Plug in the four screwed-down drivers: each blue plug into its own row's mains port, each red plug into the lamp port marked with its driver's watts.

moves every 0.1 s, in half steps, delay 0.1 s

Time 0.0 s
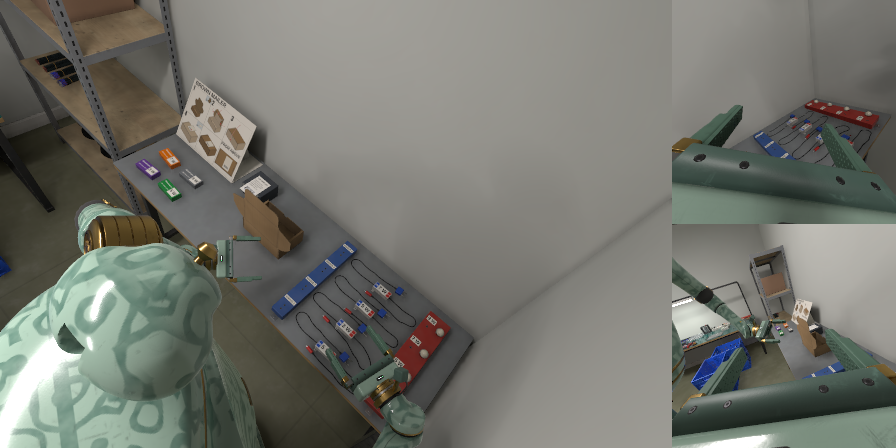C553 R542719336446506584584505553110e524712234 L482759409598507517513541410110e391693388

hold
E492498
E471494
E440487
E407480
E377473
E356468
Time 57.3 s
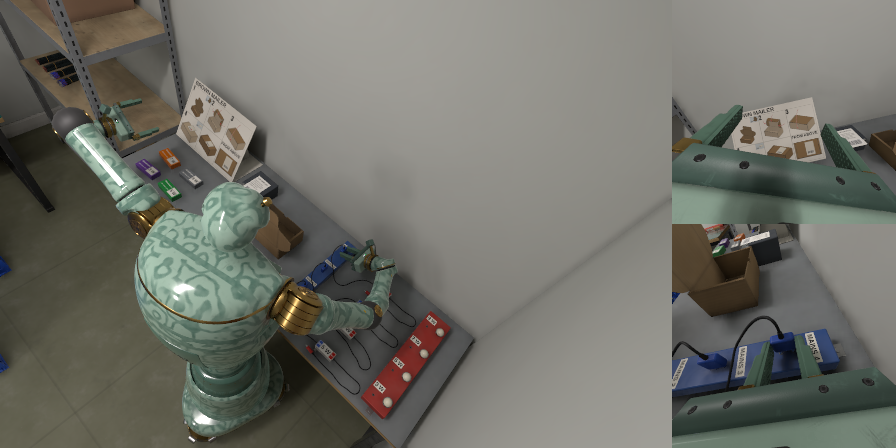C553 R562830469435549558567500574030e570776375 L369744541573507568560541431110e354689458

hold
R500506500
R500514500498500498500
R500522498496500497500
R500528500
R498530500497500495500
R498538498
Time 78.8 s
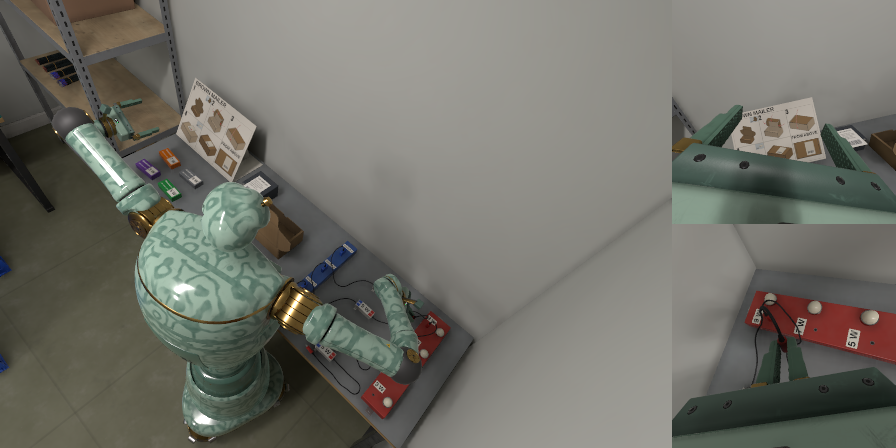C553 R621810388566574487477504403011e583743327 L369744541573507568560541431110e354689458

R525540467486492468500
R511546475491494479500
R502542482
R497526490
hold
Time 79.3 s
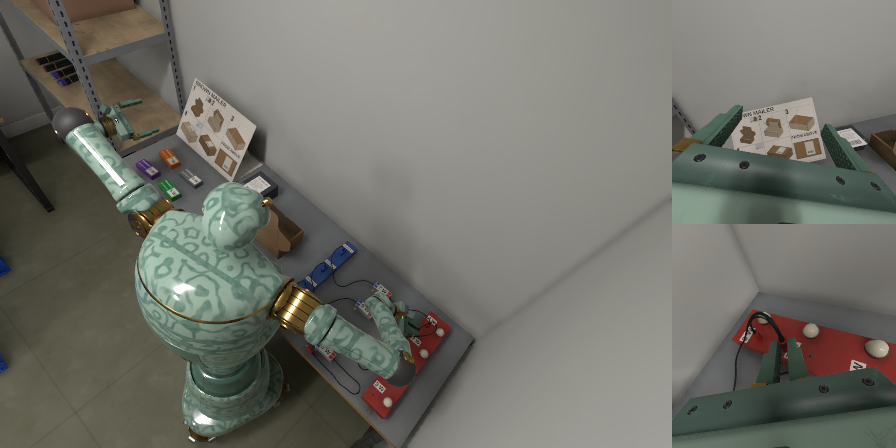C553 R626820381580558486483500402011e582749328 L369744541573507568560541431110e354689458

hold
R500500500
R499500496
R495502479
R493508461498500498500
R494518459
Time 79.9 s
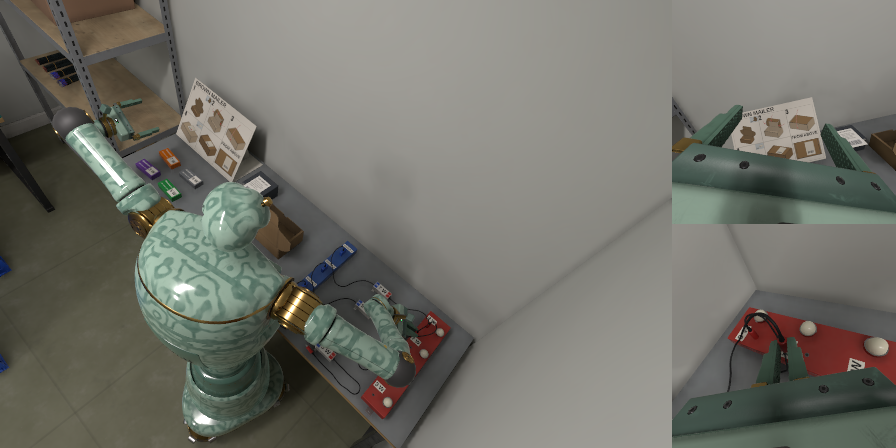C553 R625821378580558486482500402011e582747326 L369744541573507568560541431110e354689458

R494528469
R498534484
R499536494
R500528498
R498518500
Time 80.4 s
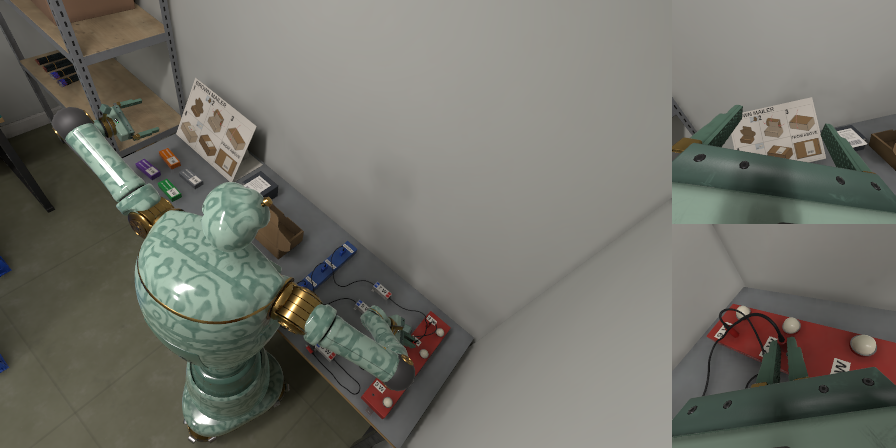C553 R624829373580558485482500402011e581751326 L369744541573507568560541431110e354689458

R498512500
R500512500
R500514500
R500518500
R500524500
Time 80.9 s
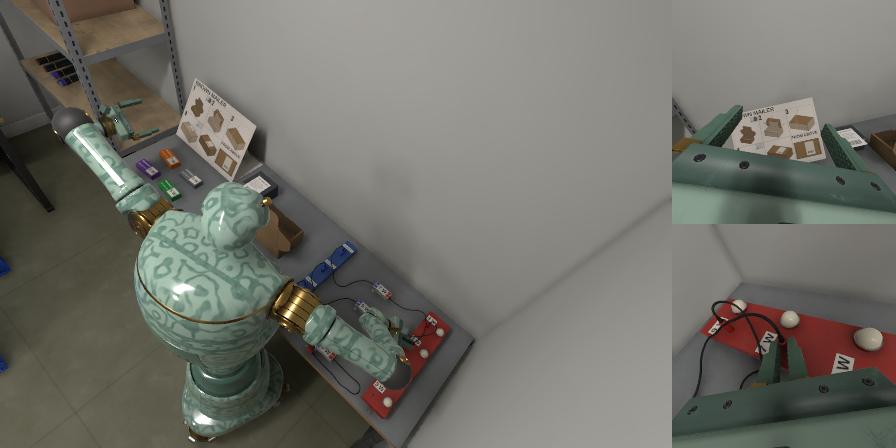C553 R624832373581557485482500402011e580753326 L368744541573507568560541431110e354689458

R500528500501500504500
R502534498501500508500
R500534498
R498532500
hold
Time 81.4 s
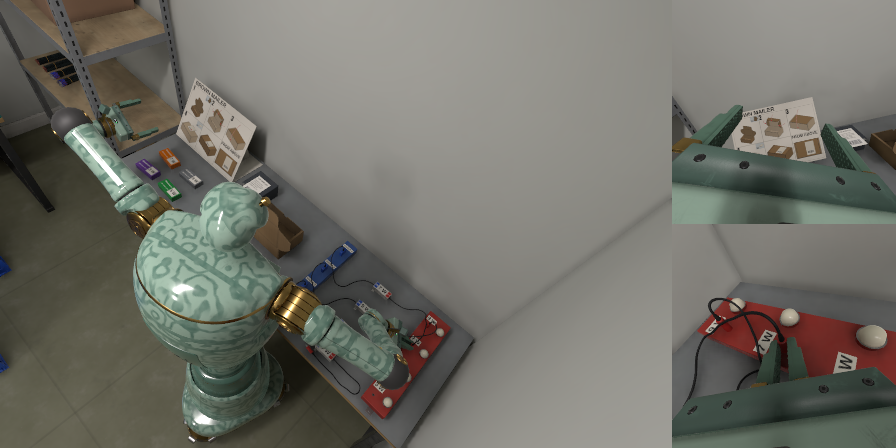C553 R625833373582555485482500402011e579755327 L368744541573507568560540431110e354689458

hold
hold
R498516500501500508500
R498504500501500506510
R498500500
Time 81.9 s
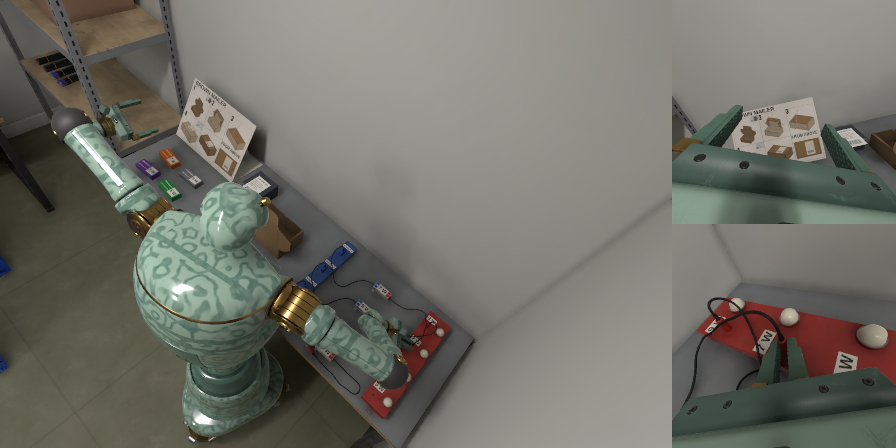C553 R625834373582555485482500402011e580755327 L368744541573507568560541431110e354689458

hold
hold
hold
hold
R498498502
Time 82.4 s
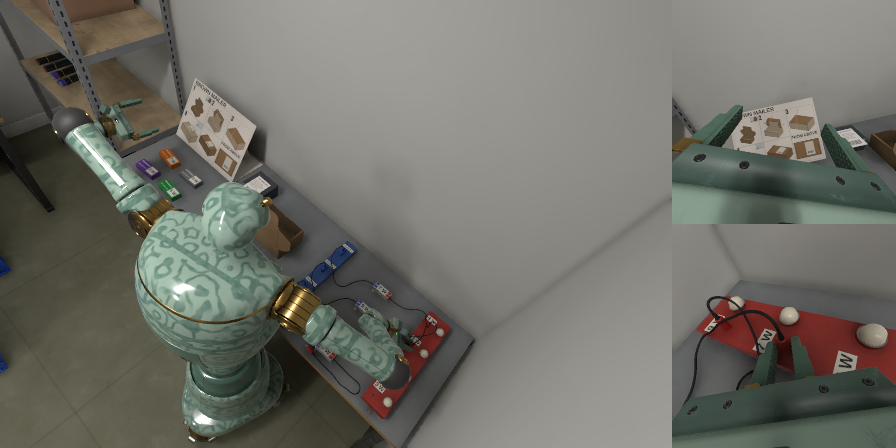C553 R624834373581557485482500402021e580754327 L369744541573507568560541431110e354689458

R486486502
R473472504502500502500
R465468505506504513500
R464470509513508526500
R464474515518512533500
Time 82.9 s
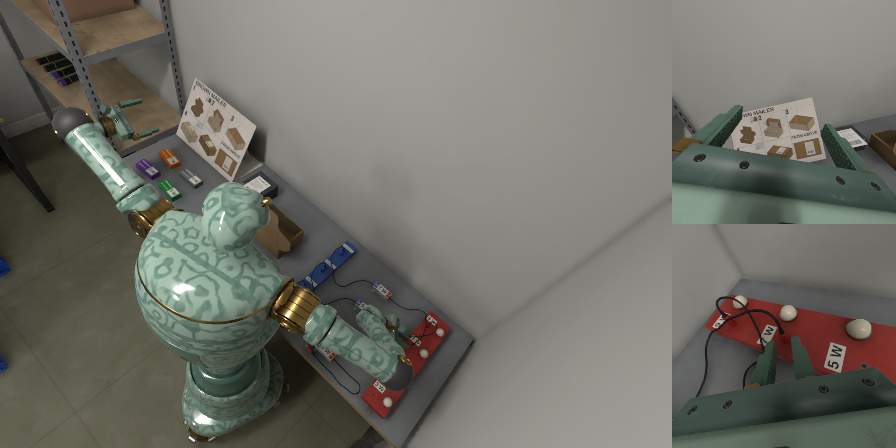C553 R618828374575565486480502402021e581748324 L369744541573507568560541431110e354689458

R463474521517512535500
R462478525517510535500
R464478529517510535500
R463480531517512535500
R463480533517512535500
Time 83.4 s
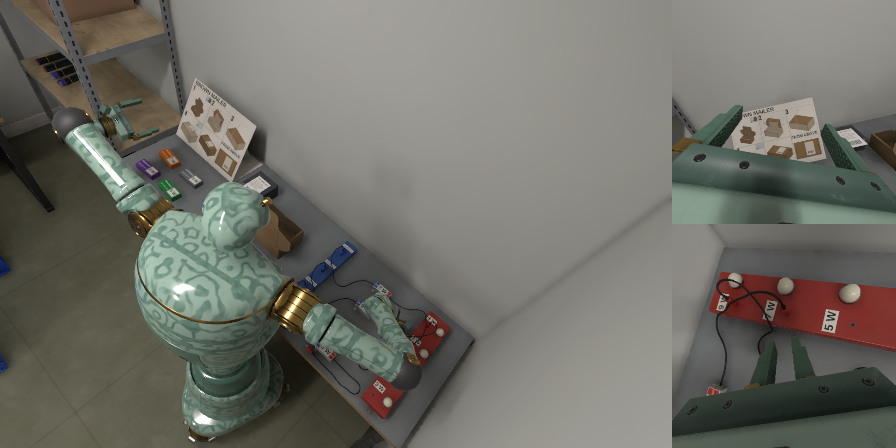C553 R608822381550586491468509406021e582738323 L369744541573507568560541431110e354689458

R461480535517510535500
R461482535518510533500
R461486535518510533500
R461490535517510535500
R461494537517512535500
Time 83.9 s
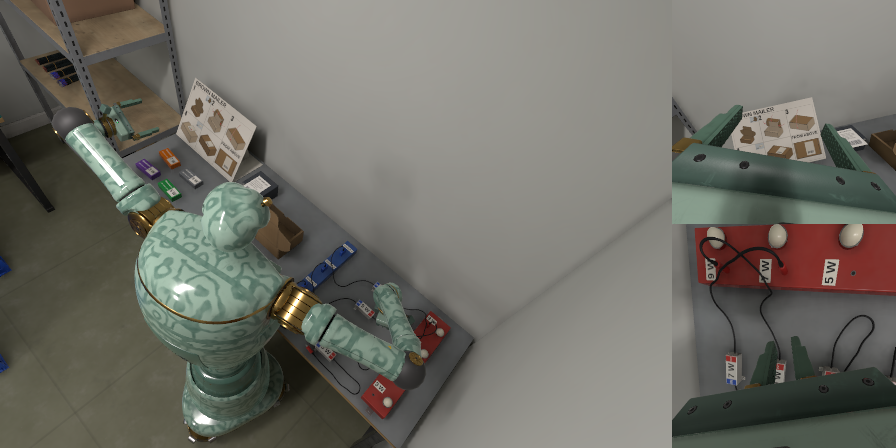C553 R598818390522598502456512411021e583734323 L369744541573507568560541431110e354689458

R458500539517512535500
R458506539520510533500
R456510538520510533500
R459514537518510533500
R461516535517510535500
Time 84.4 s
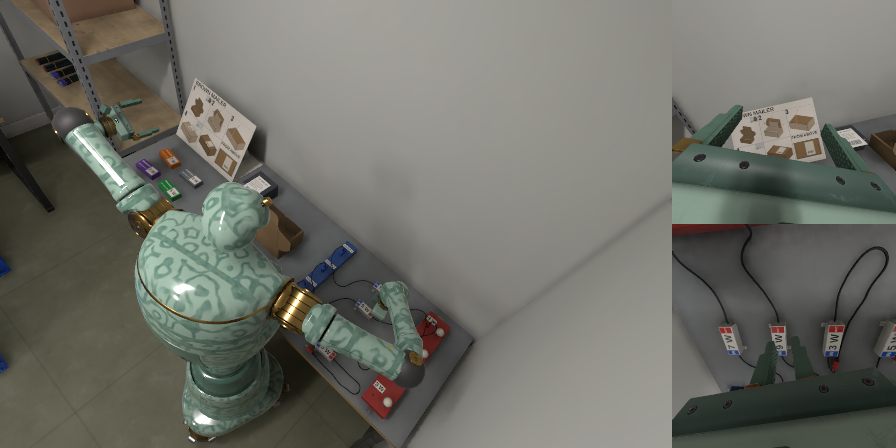C553 R586819400493598517444510418021e583737324 L369744541573507568560541431110e354689458

R461518535517510535500
R461518535518510533500
R461518535518510533500
R463516535518512533500
R463516535516510530500
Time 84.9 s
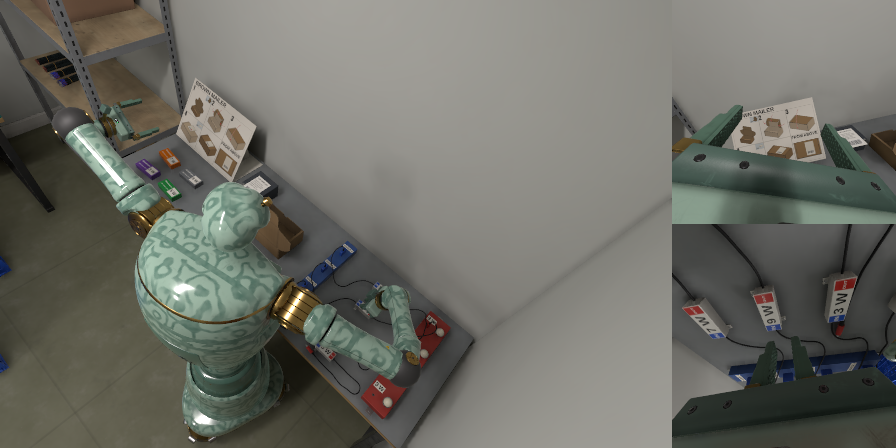C553 R576824409467588533434504425021e583744326 L369744541573507568560541431110e354689458

R465516532515508526500
R477510519510506516500
R491504507503502506500
hold
hold
